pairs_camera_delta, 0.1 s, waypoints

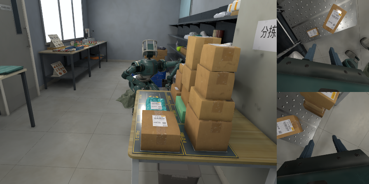R 88 155 2206, -8 99 7, -78 -2 -63, 62. L 405 23 2290, 7 95 29, -80 -12 59, 44. Base. Camera 1307, 3 -94 -34

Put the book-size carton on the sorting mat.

R: position x=+39 y=+41 z=+36 rotation rx=+6.8 ry=-16.5 rz=-3.8 | L: position x=-2 y=+85 z=+30 rotation rx=-0.2 ry=+0.2 rz=+0.0 grip=-1 | base forward=+0 left=+0 turn_left=+0.0
